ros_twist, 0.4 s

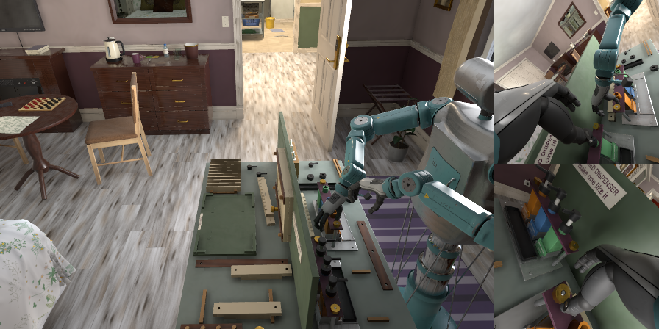R 501 18 128, 0 0 -100, 87 49 0, 69, tips 9 5 124, 21 89 126, 4 89 125. L 441 151 339, 13 -16 -98, -63 75 -21, 49, tips 15 -15 124, 21 -79 125, 4 -79 125. Base. Camera 808 1016 1050, 1 -84 -54, -100 0 -2

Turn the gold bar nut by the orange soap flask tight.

right_twist: {linear: {x: -0.034, y: 0.042, z: 0.000}, angular: {x: 0.00, y: 0.00, z: 0.00}}
right_gripper: {position: 0.070}
right_thumb: {thumb_x: 0.010, thumb_y: 0.000, thumb_z: 0.001}
right_index: {index_x: 0.000, index_y: 0.000, index_z: 0.000}
right_middle: {middle_x: 0.000, middle_y: 0.000, middle_z: 0.000}
left_twist: {linear: {x: 0.000, y: 0.000, z: 0.000}, angular: {x: 0.00, y: 0.00, z: 0.00}}
left_gripper: {position: 0.049}
left_thumb: {thumb_x: 0.000, thumb_y: 0.000, thumb_z: 0.000}
left_index: {index_x: 0.000, index_y: 0.000, index_z: 0.000}
left_middle: {middle_x: 0.000, middle_y: 0.000, middle_z: 0.000}
cmd_vel: {linear: {x: 0.000, y: 0.000}, angular: {z: 0.000}}
